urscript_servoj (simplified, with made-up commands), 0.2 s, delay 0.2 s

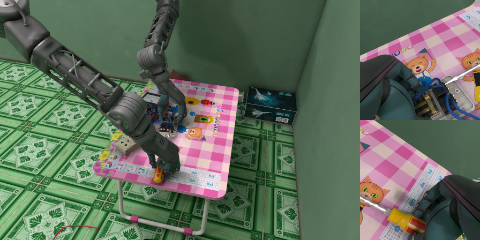R joints 34 54 -66 68 82 -31 -13, 516 -410 321, -19 3 -98, 94 31 -17, 22, tips 15 28 124, 24 64 126, 6 65 125, -10 42 56. L joints 37 -14 -88 52 7 -65 107, 423 -203 321, -9 -25 -96, -95 -28 16, 35, tips 15 -21 124, 21 -71 125, 4 -71 125, -13 -70 121. Torso joints 23. Base. Camera 812 -887 924, -36 71 -61, 88 47 3
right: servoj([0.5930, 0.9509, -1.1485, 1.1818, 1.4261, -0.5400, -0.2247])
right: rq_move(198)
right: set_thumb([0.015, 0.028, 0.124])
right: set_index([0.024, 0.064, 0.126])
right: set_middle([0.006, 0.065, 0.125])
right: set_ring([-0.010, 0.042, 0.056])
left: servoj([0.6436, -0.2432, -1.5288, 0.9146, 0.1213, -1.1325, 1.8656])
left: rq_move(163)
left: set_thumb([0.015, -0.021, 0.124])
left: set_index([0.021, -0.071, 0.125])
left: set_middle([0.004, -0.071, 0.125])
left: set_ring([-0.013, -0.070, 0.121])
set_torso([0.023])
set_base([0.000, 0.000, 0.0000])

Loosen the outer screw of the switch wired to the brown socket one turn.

right: servoj([0.5899, 0.9529, -1.1491, 1.1857, 1.4231, -0.5376, -0.2208])
right: rq_move(237)
right: set_thumb([0.018, 0.055, 0.115])
right: set_index([0.022, 0.049, 0.121])
right: set_middle([0.005, 0.052, 0.119])
left: servoj([0.6398, -0.2446, -1.5285, 0.9047, 0.1265, -1.1237, 1.8630])
left: rq_move(203)
left: set_thumb([0.017, -0.059, 0.110])
left: set_index([0.020, -0.052, 0.119])
left: set_middle([0.004, -0.064, 0.123])
left: set_ring([-0.012, -0.065, 0.120])
set_base([0.000, 0.000, 0.0003])
